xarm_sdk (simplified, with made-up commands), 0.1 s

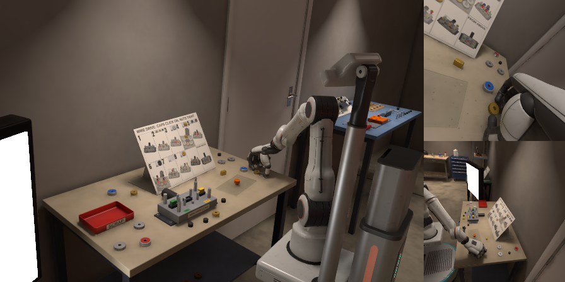R 505 -365 -3, 5 -3 -100, 94 -34 6, 22, tips 24 36 153, 24 98 156, 9 62 106, -14 58 94, -30 55 85. Base. Camera -326 1218 794, 55 -77 -34, -80 -60 6
arm.set_servo_cartesian([505.2, -365.1, -2.7, 176.6, 0.4, 69.8])
arm.set_gripper_position(139)
arm.move_thumb(23.9, 36.3, 153.2)
arm.move_index(24.0, 97.8, 156.4)
arm.move_middle(9.0, 61.9, 105.8)
arm.move_ring(-13.9, 57.5, 94.3)
arm.move_little(-30.4, 55.3, 85.2)
base.move(0.0, 0.0, 0.0)

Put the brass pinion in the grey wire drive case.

arm.set_servo_cartesian([505.7, -365.5, -0.3, 176.3, 0.4, 69.9])
arm.set_gripper_position(149)
arm.move_thumb(22.9, 34.3, 156.2)
arm.move_index(24.0, 97.9, 156.3)
arm.move_middle(8.9, 61.2, 105.4)
arm.move_ring(-13.9, 57.5, 94.4)
arm.move_little(-29.7, 55.4, 84.8)
